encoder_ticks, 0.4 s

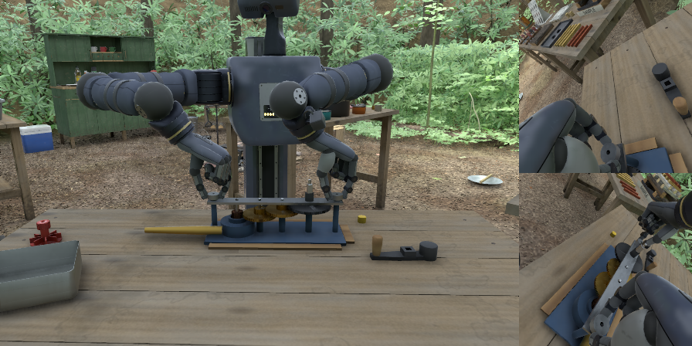R joints 93 59 -94 94 122 -67 -58, 517 -235 95, 0 0 -100, 8 100 0, 10, tips 16 29 124, 15 64 125, 6 45 62, -10 43 56, -22 41 51. L joints 98 -7 -106 55 -90 115 -28, 572 20 95, 0 1 -100, 9 -100 -1, 9, tips 15 -29 124, 15 -63 126, 7 -45 62, -10 -43 56, -22 -41 51. Torso joints 588. Base. Camera 1305 -274 360, -95 17 -27, 18 98 -1
3105,2721,984,3113,3436,1287,1391,10,16,29,124,15,64,125,6,45,62,-10,43,56,-22,41,51,3167,1974,847,2676,1019,3356,1726,9,15,-29,124,15,-63,126,7,-45,62,-10,-43,56,-22,-41,51,588,0,0,2048

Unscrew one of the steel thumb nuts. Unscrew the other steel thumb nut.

3075,2635,1027,2991,3490,1093,1128,0,16,35,123,16,59,124,6,45,62,-10,43,56,-21,41,51,3215,1871,603,2464,1361,3339,1840,0,16,-35,122,16,-56,123,7,-45,62,-10,-44,56,-21,-41,52,586,0,0,2048
